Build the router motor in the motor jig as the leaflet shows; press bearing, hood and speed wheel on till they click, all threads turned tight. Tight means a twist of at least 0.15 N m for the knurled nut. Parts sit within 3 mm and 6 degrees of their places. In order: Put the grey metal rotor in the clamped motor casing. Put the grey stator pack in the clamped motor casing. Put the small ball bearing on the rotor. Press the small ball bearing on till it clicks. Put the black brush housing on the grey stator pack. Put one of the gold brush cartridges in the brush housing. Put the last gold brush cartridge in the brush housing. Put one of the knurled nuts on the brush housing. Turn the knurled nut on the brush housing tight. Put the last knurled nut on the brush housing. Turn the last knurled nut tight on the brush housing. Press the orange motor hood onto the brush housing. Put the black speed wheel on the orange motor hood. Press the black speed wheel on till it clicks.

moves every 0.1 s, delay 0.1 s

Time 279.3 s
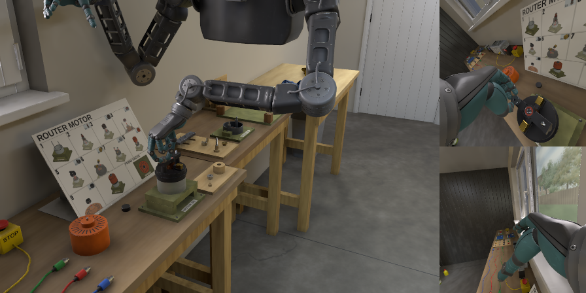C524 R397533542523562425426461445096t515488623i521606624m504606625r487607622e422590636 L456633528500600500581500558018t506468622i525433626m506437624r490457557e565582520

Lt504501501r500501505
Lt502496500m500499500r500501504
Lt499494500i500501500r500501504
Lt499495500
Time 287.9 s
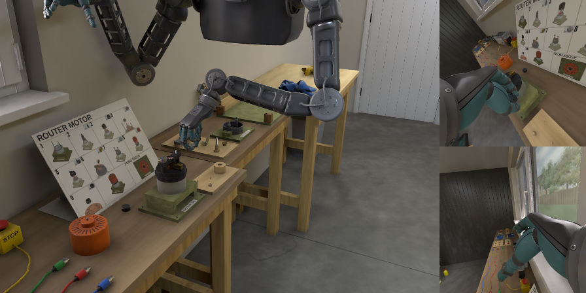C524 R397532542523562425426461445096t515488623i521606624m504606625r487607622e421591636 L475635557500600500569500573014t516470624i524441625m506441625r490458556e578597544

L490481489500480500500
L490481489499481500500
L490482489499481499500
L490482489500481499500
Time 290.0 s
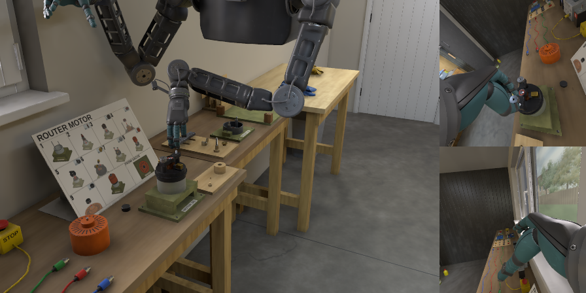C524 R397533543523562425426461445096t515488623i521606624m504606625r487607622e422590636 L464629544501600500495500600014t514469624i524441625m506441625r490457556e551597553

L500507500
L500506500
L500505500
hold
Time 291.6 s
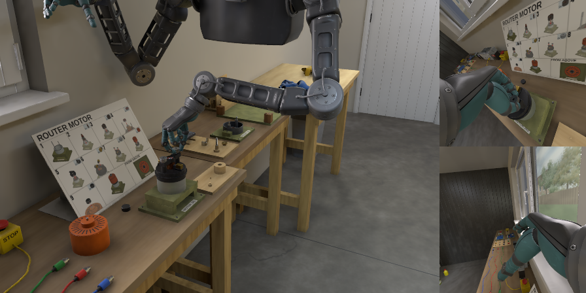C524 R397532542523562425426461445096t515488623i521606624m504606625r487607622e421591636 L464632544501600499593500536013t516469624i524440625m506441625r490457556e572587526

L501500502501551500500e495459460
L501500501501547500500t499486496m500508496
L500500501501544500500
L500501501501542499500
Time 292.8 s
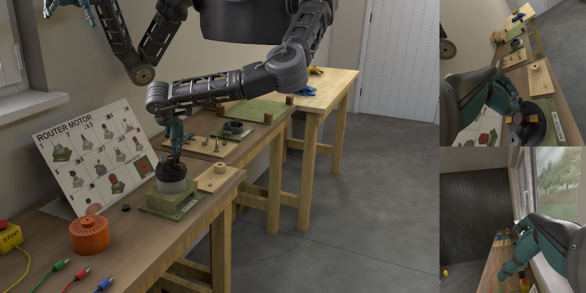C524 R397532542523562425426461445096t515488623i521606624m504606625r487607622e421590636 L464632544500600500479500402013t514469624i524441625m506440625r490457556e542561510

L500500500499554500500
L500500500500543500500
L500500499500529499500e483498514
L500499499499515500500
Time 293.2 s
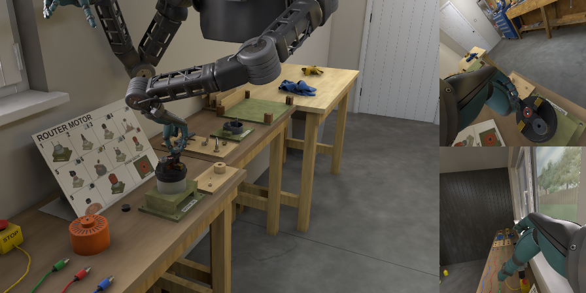C524 R397533542523562425426461445096t515488623i521606624m504606625r487607622e422590636 L464632544500600501420500439013t516469624i524440625m506441625r490457556e525558519

hold
hold
L499499499500497500500t499487496i499508498m500506498
L500499499500494500500t499494498i499503499m500503499
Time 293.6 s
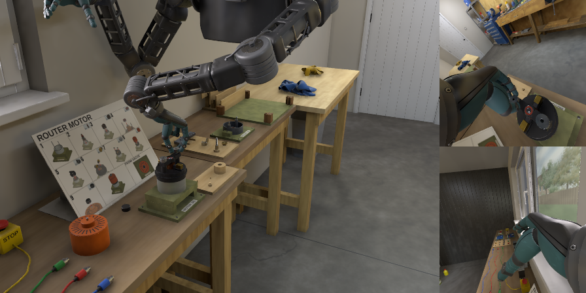C524 R397533543523562425426461445096t515488623i521606624m504606625r487607622e421591636 L464632544500600500416500446013t516469624i524440625m506441625r490457556e524558521

L500499499500489500500t500501500i499500500m500500499
L500499500500481500500t501503500i500497500m500498500
L500499500500466500500t501504500i500496500m500496500
L500499500500451500500
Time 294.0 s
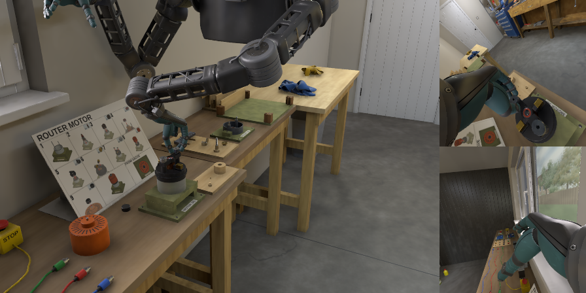C524 R397532543523562425426461445096t515488623i521606624m504606625r487607622e421590636 L464632544500600500430500429019t516472624i524438625m506438625r490457556e526560520

L501500499500444500500t500501500e547515479
L501500500501442501500i500498500m500497500r500501502
L500500501501442501500t499500500i500497500m500497500r500501505
L500500501500443501500r500501505e554511489
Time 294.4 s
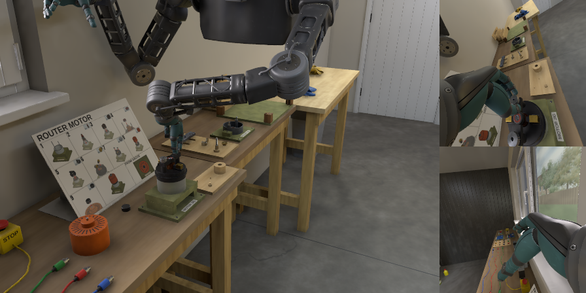C524 R397532542523562425426461445096t515488623i521606624m504606625r487607622e421591636 L464632544500600499504499400024t516473624i524435625m506435625r490457557e545566512

L500500501500445501500r500501505
L501500501501448501500m500499500r500501505e545518505
L501500502501450501500r500501504
L500500502501451501500t500500501r500501503e531522516
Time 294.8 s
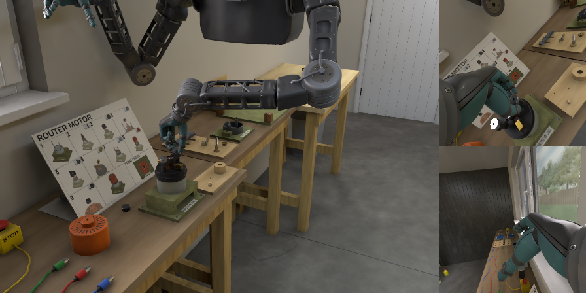C524 R397533542523562425426461445096t515488623i521606624m504606625r487607622e422590637 L464632544501600500574499432026t515473624i524433625m506433625r490459564e565572510

L499499500500451501500
L500500501500450500500
L500500500500448500500
L499500500500445501500
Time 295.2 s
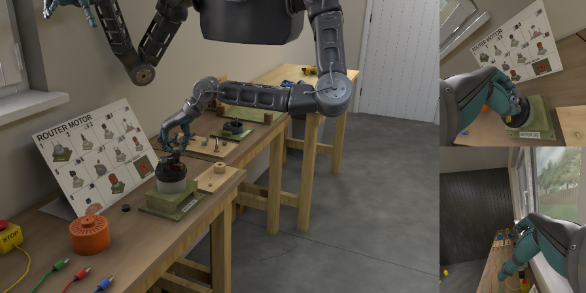C524 R397532542523562425426461445096t515488623i521606624m504606625r487607622e421591636 L464632544500600500600500498026t515474625i524433625m506433625r490460566e576582519

L499500500500443500500
L500500501500442500500e477527552
L500500500499442500500e468519546
L500500500499442499500
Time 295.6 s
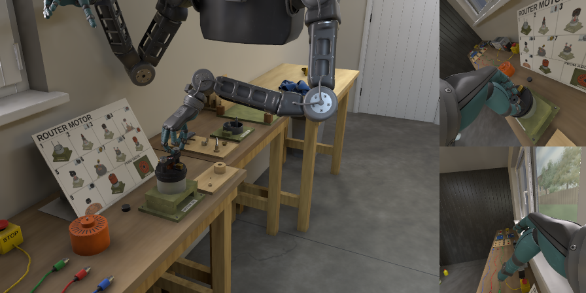C524 R397532543523562425426461445096t515488623i521606624m504606625r487607622e421590636 L464632544499600501569500573026t515474625i524433625m506433625r490460566e572595540

L500500501500444499500e458508545
L500501502500455499500e463501530
L500501501500469499500e472497511
L500500501500484499500
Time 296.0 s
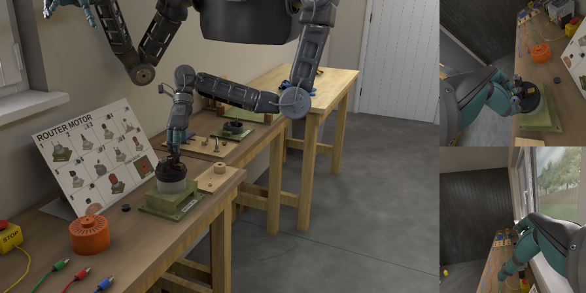C524 R397532543523562425426461445096t515488623i521606624m504606625r487607622e422590636 L464632544499600500504500600026t515474625i524433625m506433625r490460566e557599556

hold
hold
hold
L500501500t500494500i500505500m500505500e500498495
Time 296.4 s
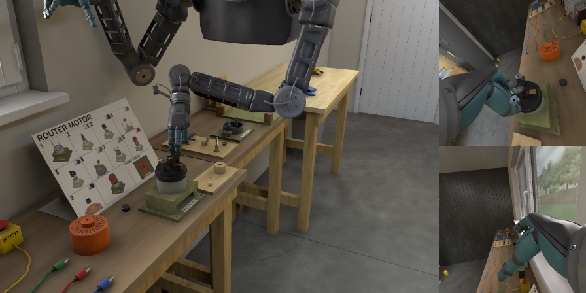C524 R397532542523562425426461445096t515488623i521606624m504606625r487607622e421591636 L464632544500600500495500600026t515474625i524433625m506433625r490460566e553598557

L500502500e500498492
L501502499t500494500i500505500m500505500e500499494
Lt500499499i500505500m500505500
L500500499500502500500i500505500m500505500
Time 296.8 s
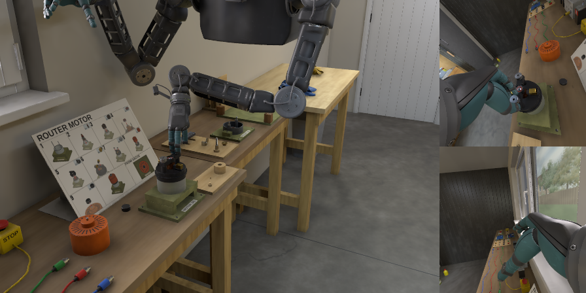C524 R397533543523562425426461445096t515488623i521606624m504606625r487607622e421591636 L464632544500600500495500600017t515470625i524438625m506438625r490460566e553598555

L500500500500504500500i500501500m500505500
L500500501500510500500t500490498i499502499m500501499
L500500501500519500500t501483496i499504498m500503497r500500497
L500501500500535500500i499506498m499504497
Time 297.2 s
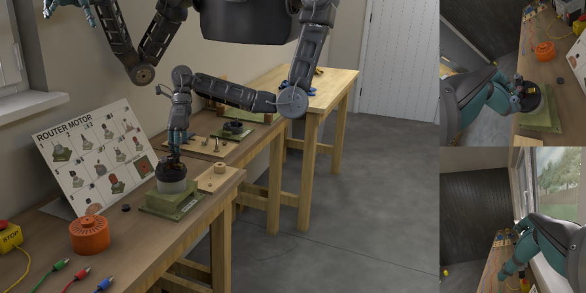C524 R397532542523562425426461445096t515488623i521606624m504606625r487607622e421591636 L464632544500600500506500600015t516470625i524439626m507440626r490460566e554598553

L500500499500549500500t500486496i499507498m499506497r500500497e535491457
L500500499500556500500t501485495i499508497m500507497r500500497
L500500500500558500500t501483495i498509497m500508497e534477449
L500500501500558500500t501482494r500500497
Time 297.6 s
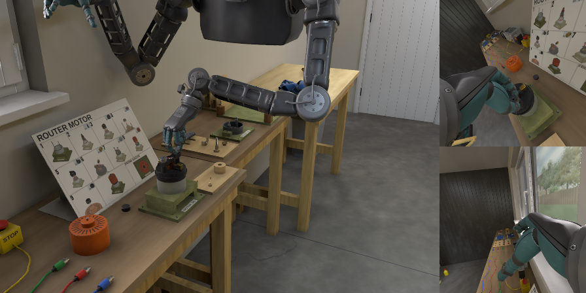C524 R397532543523562425426461445096t515488623i521606624m504606625r487607622e421591636 L464633544501600500569500572013t516468624i524440625m506440625r490459561e567594538

L500500501500558500500r500499497
L500500501501555501500e508462454
L500500501501552500500
L500500501501548500500t501484495i499509497r500499498
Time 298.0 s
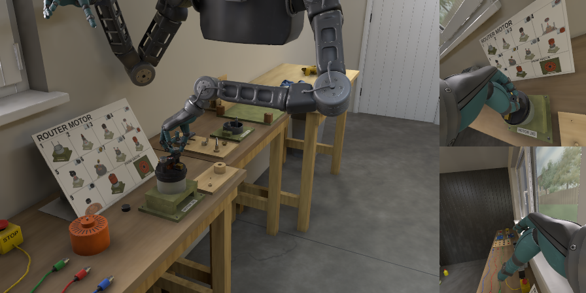C524 R397532542523562425426461445096t515488623i521606624m504606625r487607622e421590636 L464633544500600499600500498013t515468624i523439625m506440625r490459558e575581518

L500500501501545500500t501486496i499508497m500507497
L501500501501544500500
L500500501501544499500t501484495i498508497m500508497r500499499e474485492
L500500501501544499500t502483494i498509497
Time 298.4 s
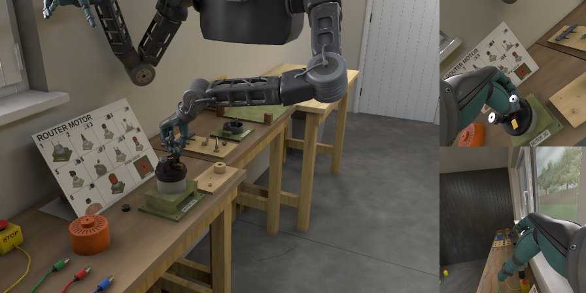C524 R397532542523562425426461445096t515488623i521606624m504606625r487607622e422590636 L464632544500600499578500437013t515468624i524439625m506440625r490458556e568567506

L500500501501547500500
L501500500500552500500
L500500501500557500500
L500500501500558500500
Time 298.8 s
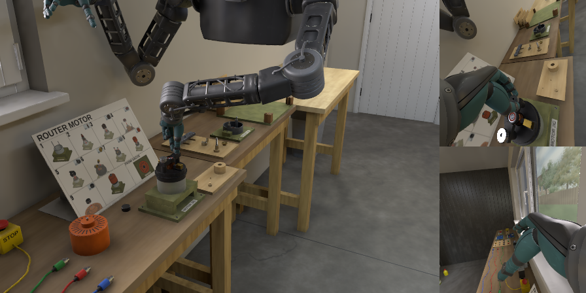C524 R397532542523562425426461445096t515488623i521606624m504606625r487607622e421591636 L464632544500600500517500401013t515468624i523440625m506440625r490457556e553564508

L500500500500558500500e447486520
L500500500499558500500
L500500500499552500500
L500500500499541499500e474498521
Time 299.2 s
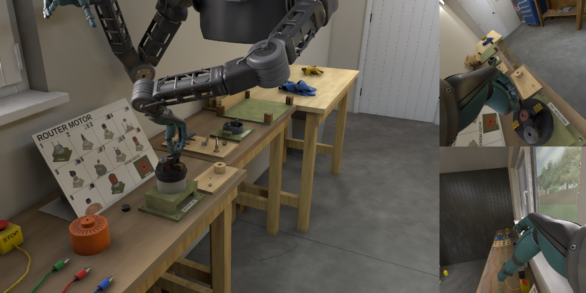C524 R397532542523562425426461445096t515488623i521606624m504606625r487607622e421590636 L464632544499600500438500422013t516468624i523440625m506440625r490457556e531559516

L500500499499527499500
L500500500500512500500t500485496i499507498m500506497
Li499508498e500503502
Lt500488497i499506498m500505498
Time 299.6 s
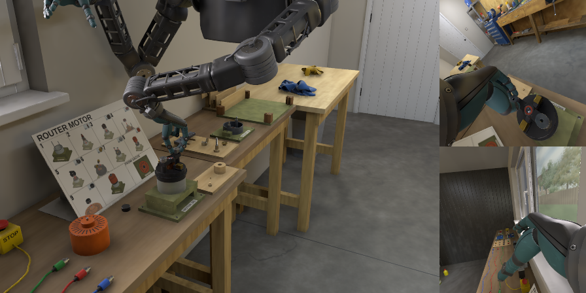C524 R397532542523562425426461445096t515488623i521606624m504606625r487607622e422590636 L464632544500600501416500446013t516468624i524440625m506440625r490457556e523558521

hold
hold
L500500500499498500500t500493498i499504499m500503498
L500499500499495500500t500499500i500501500m500501500
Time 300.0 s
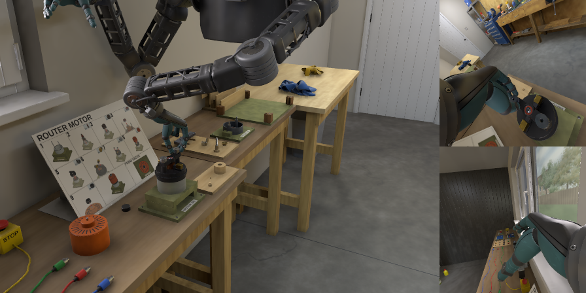C524 R397532543523562425426461445096t515488623i521606624m504606625r487607622e422590636 L464632544500600500416500446014t515469625i524440625m506440625r490457556e524559522

L500499500500489500500t500502500i500498500m500498500
L500499500501481500500t500504500i500496500m500496500
L500499499500466500500t500505500i500494500m500494500r500501502
L501499500500451500500i500495500m500495500r500501505
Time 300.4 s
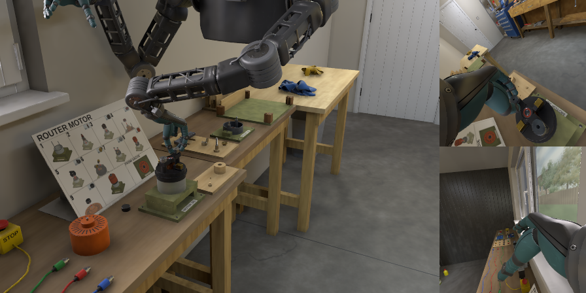C524 R397532543523562425426461445096t515488623i521606624m504606625r487607622e422590636 L464632544500600500430500428020t515472625i524436625m506437625r490457556e527561520

L501500500500444500500t500502500r500501505e548516479
L501500500500442501500r500501505
L500500500500442501500t500499500r500501505
L501500500501443501500r500501504e554512490
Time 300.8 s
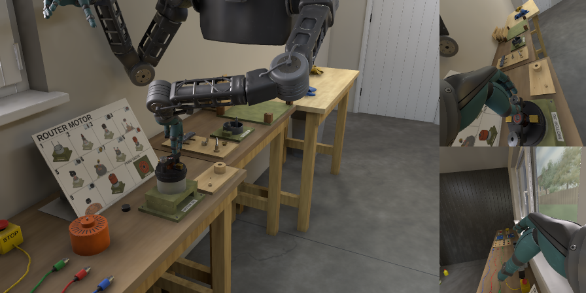C524 R397532542523562425426461445096t515488623i521606624m504606625r487607622e421591636 L464632544500600499504499400027t515474625i524432625m506433625r490459562e545567513

L500500501501445501500r500501503
L500500501501447501500e546519507
L500500501501449501500
L500500501500450501500e532523519
